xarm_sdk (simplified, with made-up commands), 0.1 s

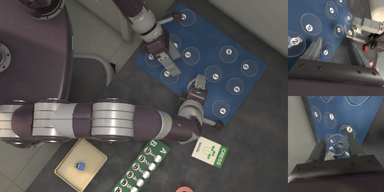R 540 -37 67, 19 64 -74, -23 -71 -67, 58. L 468 35 70, 59 -52 -62, -2 -77 63, 74. Base. Camera 387 -253 1326, -1 14 -99, 100 6 0
right.set_servo_cartesian([540.1, -36.8, 66.9, -138.0, 0.4, -17.4])
right.set_gripper_position(520)
left.set_servo_cartesian([467.7, 34.5, 69.7, 134.2, -27.9, 24.5])
left.set_gripper_position(665)
base.move(0.0, 0.0, 0.0)

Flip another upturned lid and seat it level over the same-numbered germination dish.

right.set_servo_cartesian([541.0, -36.9, 67.0, -141.4, -17.3, 3.8])
right.set_gripper_position(497)
left.set_servo_cartesian([453.5, 23.5, 66.2, 139.7, -32.9, 15.2])
base.move(0.1, 0.1, 0.0)
